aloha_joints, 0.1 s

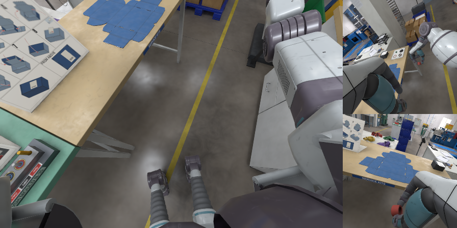R joints 96 32 -21 53 72 -97 -33, 905 -365 1039, -19 19 -96, 71 71 0, 11, tips 22 36 153, 24 79 154, 9 55 82. L joints 131 4 -63 100 67 -115 82, 600 -214 1299, 0 0 -100, -100 6 0, 7, tips 21 -39 153, 23 -78 155, 9 -55 93. Torso joints 412. Base. Head -12 69. Camera 199 -13 1337, 35 -8 -93, -21 -98 0
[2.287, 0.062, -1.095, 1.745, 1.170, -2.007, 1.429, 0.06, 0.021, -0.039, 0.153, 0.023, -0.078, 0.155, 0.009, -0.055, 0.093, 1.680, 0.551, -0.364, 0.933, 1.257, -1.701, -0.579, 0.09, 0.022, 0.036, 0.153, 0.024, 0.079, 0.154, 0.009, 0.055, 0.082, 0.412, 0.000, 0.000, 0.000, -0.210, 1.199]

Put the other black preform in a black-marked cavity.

[2.287, 0.063, -1.095, 1.746, 1.170, -2.008, 1.429, 0.06, 0.021, -0.038, 0.154, 0.023, -0.078, 0.155, 0.009, -0.054, 0.093, 1.680, 0.551, -0.364, 0.936, 1.257, -1.701, -0.577, 0.00, 0.023, 0.040, 0.152, 0.024, 0.074, 0.153, 0.009, 0.055, 0.082, 0.412, -0.016, 0.025, 0.018, -0.209, 1.198]
